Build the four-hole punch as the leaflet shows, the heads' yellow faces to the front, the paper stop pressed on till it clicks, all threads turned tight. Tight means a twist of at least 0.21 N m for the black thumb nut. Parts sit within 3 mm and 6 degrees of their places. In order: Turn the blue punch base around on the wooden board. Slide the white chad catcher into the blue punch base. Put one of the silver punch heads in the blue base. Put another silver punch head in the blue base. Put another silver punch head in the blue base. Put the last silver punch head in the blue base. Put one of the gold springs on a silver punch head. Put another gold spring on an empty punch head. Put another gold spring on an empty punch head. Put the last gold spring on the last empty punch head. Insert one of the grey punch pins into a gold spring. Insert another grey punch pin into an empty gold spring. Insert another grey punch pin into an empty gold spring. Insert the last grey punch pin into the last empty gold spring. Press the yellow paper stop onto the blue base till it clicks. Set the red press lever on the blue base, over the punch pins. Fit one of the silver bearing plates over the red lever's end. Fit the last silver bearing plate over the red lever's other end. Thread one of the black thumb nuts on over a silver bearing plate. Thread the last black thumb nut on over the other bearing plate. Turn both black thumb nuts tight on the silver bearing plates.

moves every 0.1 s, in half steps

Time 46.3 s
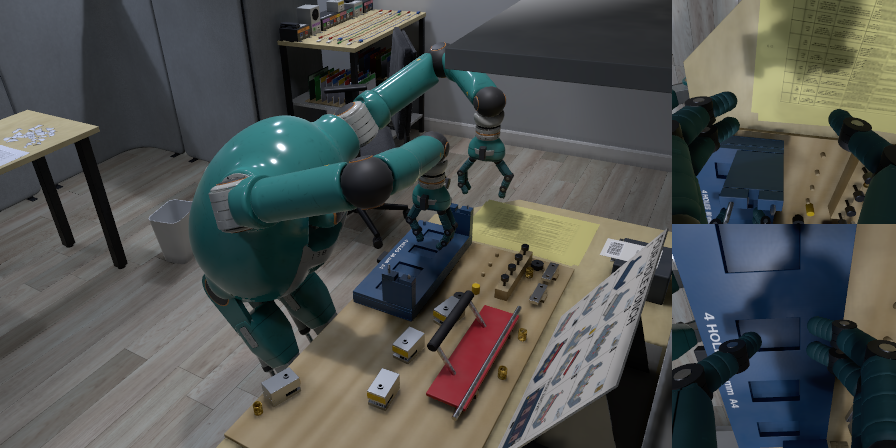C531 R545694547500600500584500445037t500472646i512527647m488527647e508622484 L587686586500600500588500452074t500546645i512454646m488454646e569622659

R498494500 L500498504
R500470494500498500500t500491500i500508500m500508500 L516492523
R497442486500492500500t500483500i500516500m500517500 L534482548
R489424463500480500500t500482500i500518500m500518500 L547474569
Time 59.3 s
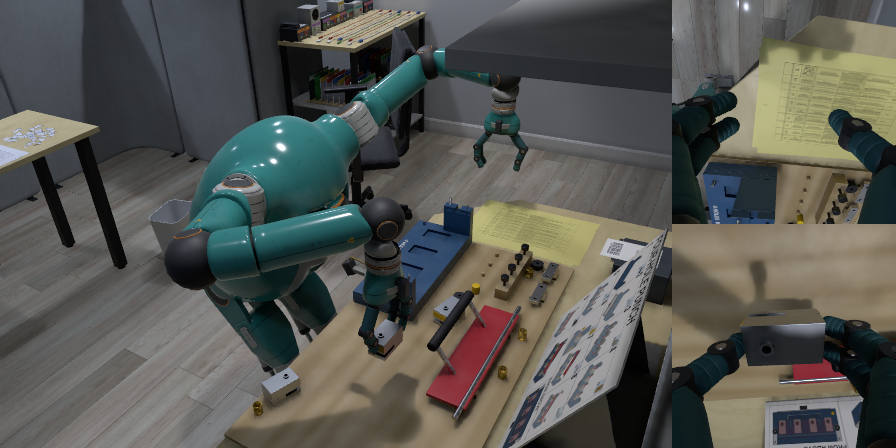C531 R512677452500600500562500578056t500463645i512536646m488536647e438628443 L601678607500600500588500452074t500546645i512454646m488454646e562627671

R520434581500542500500
R521450591500548500500
R523462597500552500500
R523474599500556500500e555472516
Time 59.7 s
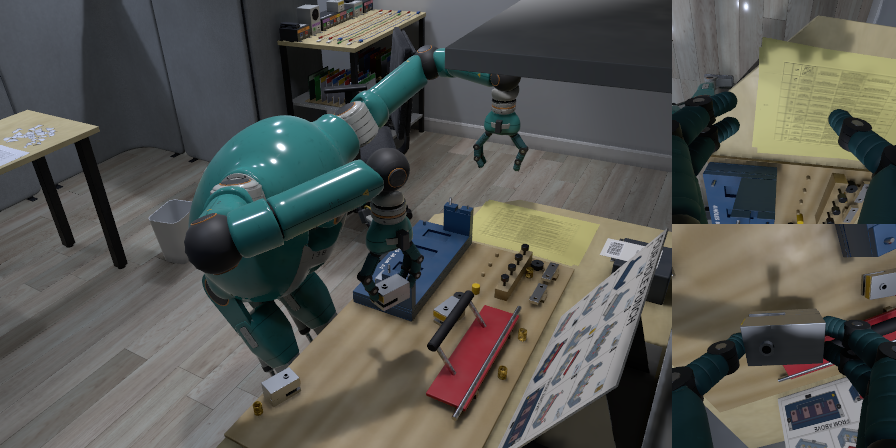C531 R516666470500600500585500553056t500463645i512536646m488536647e448623445 L601678607500600500588500452074t500546645i512454646m488454646e562627671

R525482602500556500500e560470520
R523492603500556500500e560472522
R526498604500558498500e564474525
R523506603500558498500e566474531
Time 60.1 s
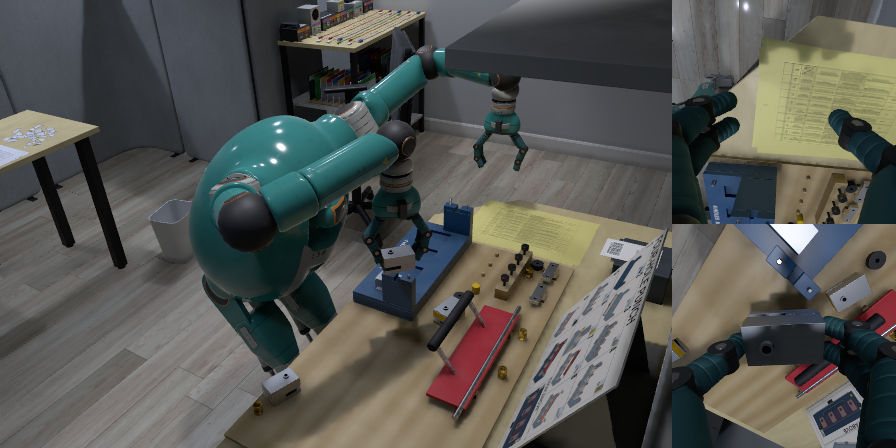C531 R521664492500600499599500514056t500463645i512536647m488536647e462617449 L601678607500600500588500452074t500546645i512454646m488454646e562627671

R523510603502556500500e569476537
R523518601502554500500e569478541
R523528599500554498500e569482545
R523542593500552498500e570490547
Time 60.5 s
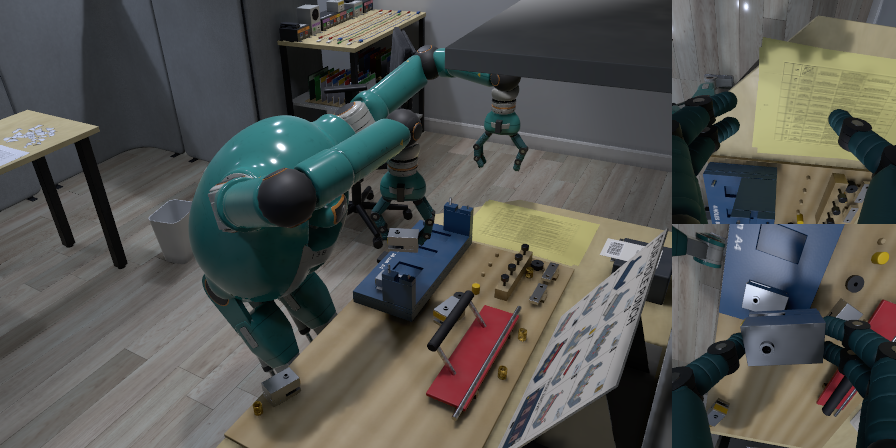C531 R526668514500600499596500474056t500463645i512536646m488536647e477612458 L601678607500600500588500452074t500546645i512454646m488454646e562627671

R520558583502546498500e566498547
R515572567502538498500e557510536
R510582549502528500500e550522528
R506580528502516500500
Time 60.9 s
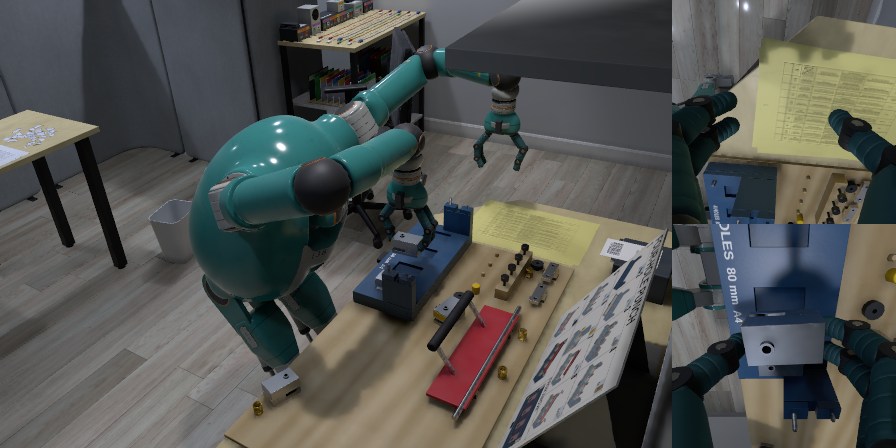C531 R530684529500600499585500448056t500463645i512536646m488536647e490614467 L601678608500600500588500452074t500546645i512454646m488454646e562627671

R503564512
R500534502500502498500
R500510500
R500498500500500500500
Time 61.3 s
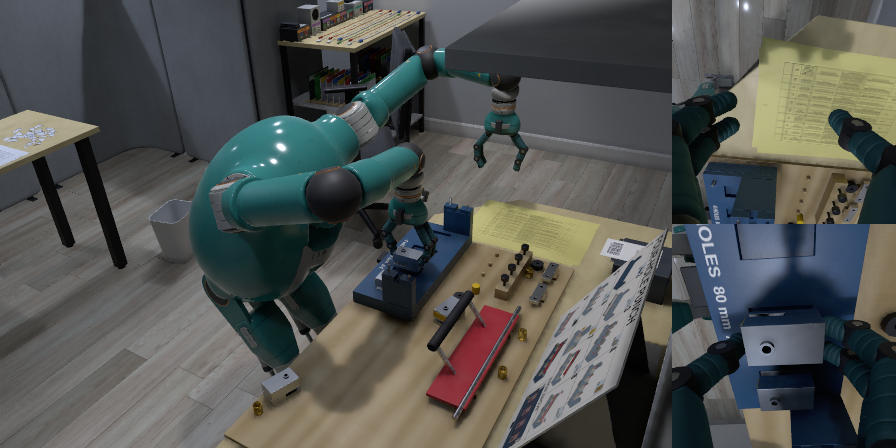C531 R530693530500600499583499445056t500463645i512536647m488536647e493618467 L601678607500600500588500452074t500546645i512454646m488454646e562627671

hold
R500498500
R498502500
R496506500
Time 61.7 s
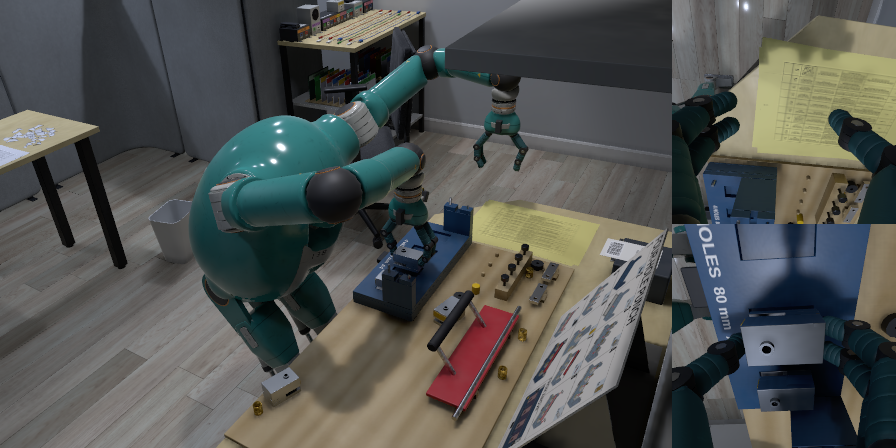C531 R530693530500600500584500445056t500463645i512536647m488536647e493619467 L601678607500600500588500452074t500546645i512454646m488454646e562627671

R496508500
R500508500500502500500
R500510500
R500510500
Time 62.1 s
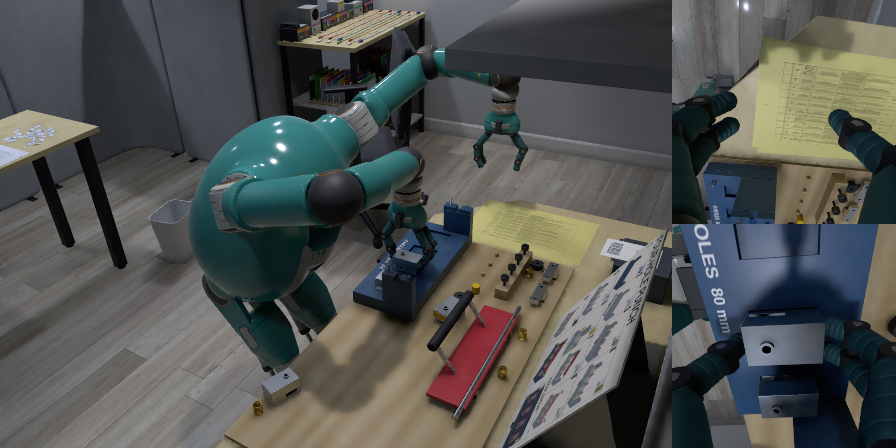C531 R530695530500600500583500444056t500463645i512536647m488536647e494620467 L601678607500600500588500452074t500546645i512454646m488454646e562627671

R500510500
R500508500
hold
hold
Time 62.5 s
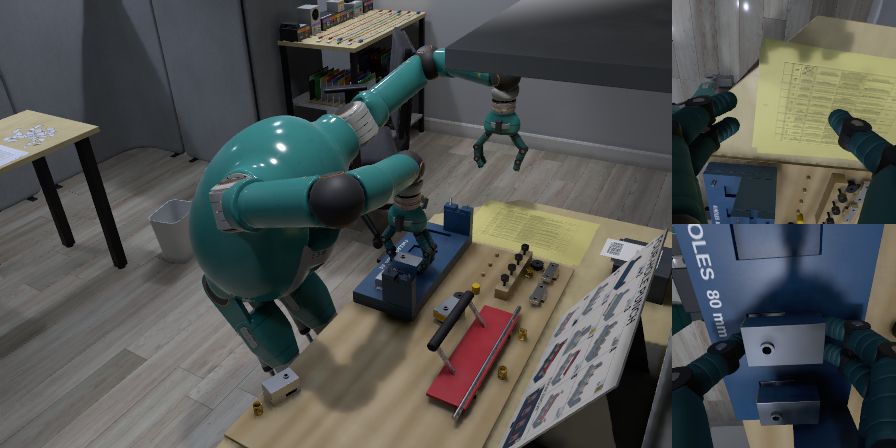C531 R530697530500600500583500444056t500463645i512536646m488536647e494621467 L601678607500600500588500452074t500546645i512454646m488454646e562627671

R500504500t500519496i500484497m500485497
Rt500507499i500495499m500495499
R500504500t500499500i500501500m500501500
Rt500498500i500502500m500502500
Rt500497500i500503500m500503500
R500498500t500496500i500504500m500504500
R500474500t500492500i500507500m500507500
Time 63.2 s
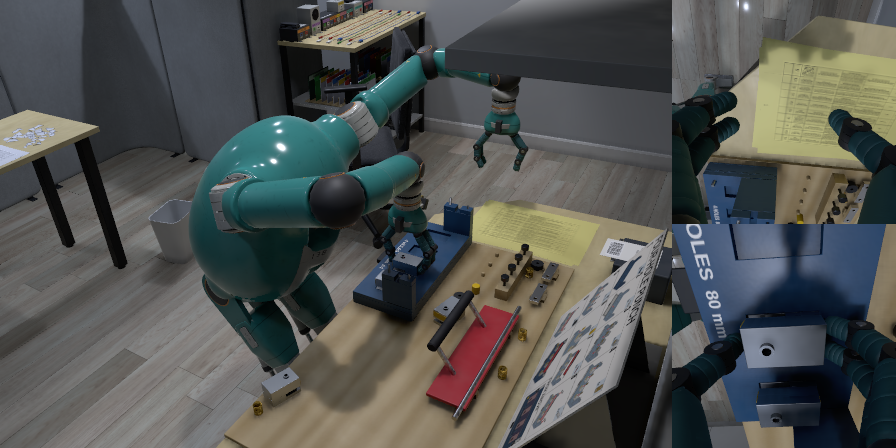C531 R530698530500600500583500444063t500460645i512540646m488540647e495621467 L601678608500600500588500452074t500546645i512454646m488454646e562627671

R502446498500496500500
R505424488500486500500t500496500e474464496
R512416473500472500500e469468490
R523430456500454500500e471486482
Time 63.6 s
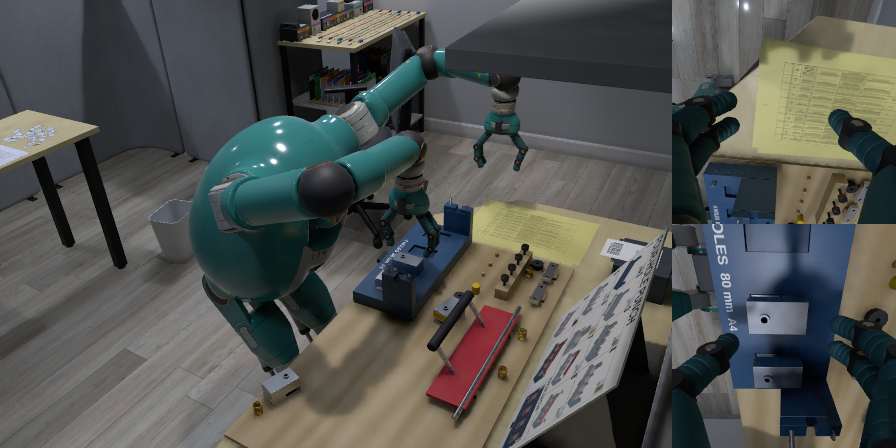C531 R531683527500600500589499454075t500454645i512545646m488545647e490615466 L601678608500600500588500452074t500546645i512454646m488454646e562627671

R530452442500442502500
R531474436500436502500
R531486436500432500500
R532498438498432500500
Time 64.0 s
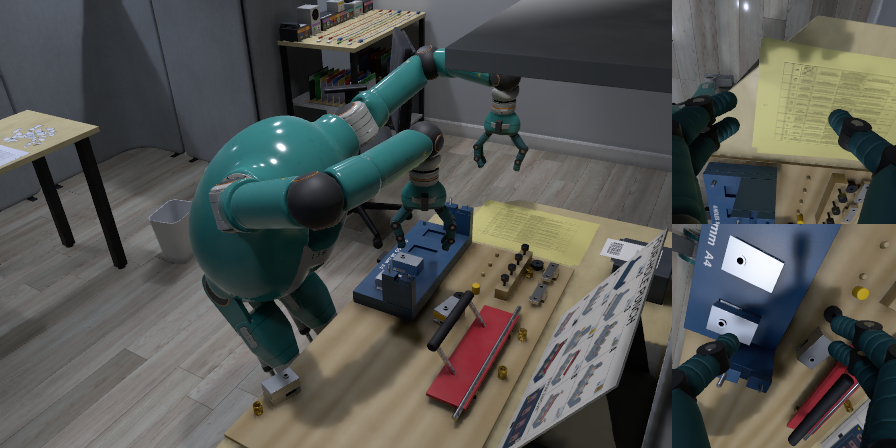C531 R538676515500600500600500498075t500454645i512545646m488545647e485618461 L601678607500600500588500452074t500546645i512454646m488454646e562627671

R532504438498432500500
R532514438500432500500e495526484
R532526438500434500500e495528484
R528548444500440500500e499534486
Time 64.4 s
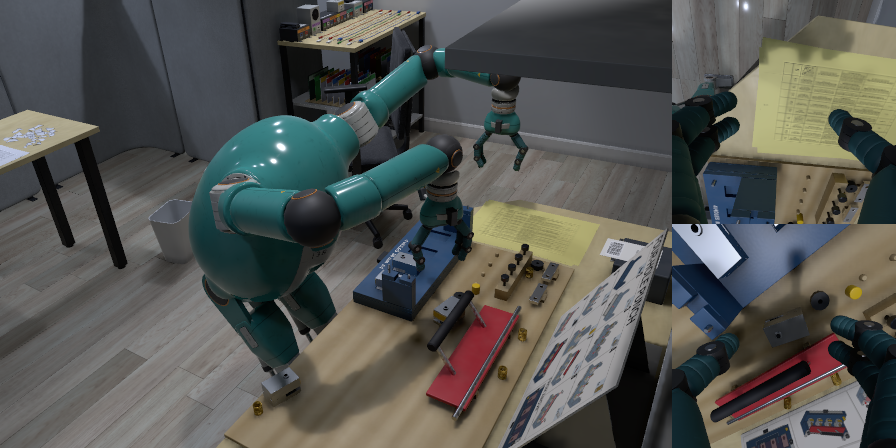C531 R544678501500600500589500545075t500454645i512545646m488545647e484624457 L601678608500600500588500452074t500546645i512454646m488454646e562627671

R523568452498448500500
R514568471498466500500
R507554487500484500500
R502532498
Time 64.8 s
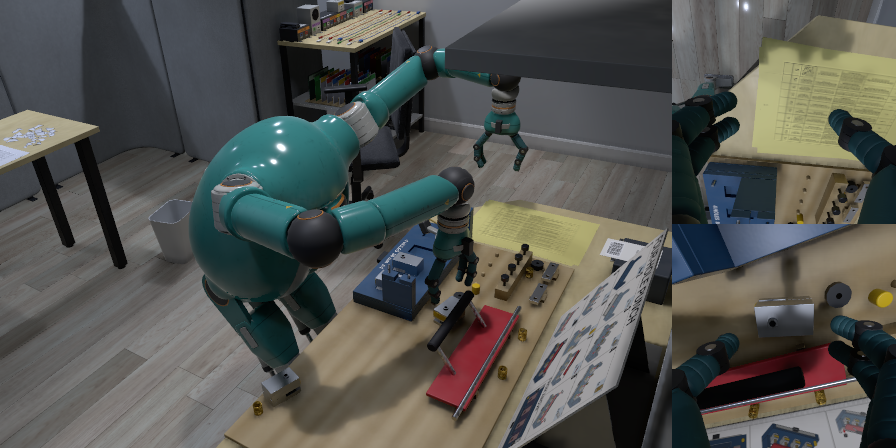C531 R548692494500600500574500567075t500454645i512545646m488545647e485632455 L601678607500600500588500452074t500546645i512454646m488454646e562627671

hold
hold
hold
R500522500t500503500i500497500m500497500
